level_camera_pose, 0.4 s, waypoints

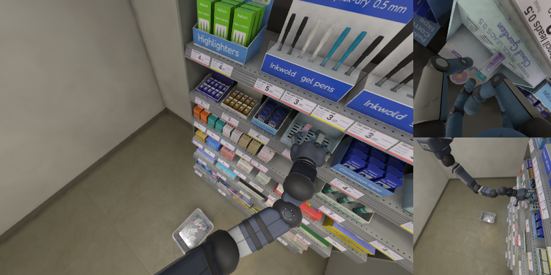R 395 468 282, 60 26 76, -78 0 62, 47, tips 0 -32 147, -20 0 94, 0 32 147, -27 0 146. Base. Camera 1749, 0 85 53, 100 0 0
R599617321560526576422500562047t500500500i500500500m500500500r500500500 B500500500

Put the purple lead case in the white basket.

R599617320560526576422500562047r500500501
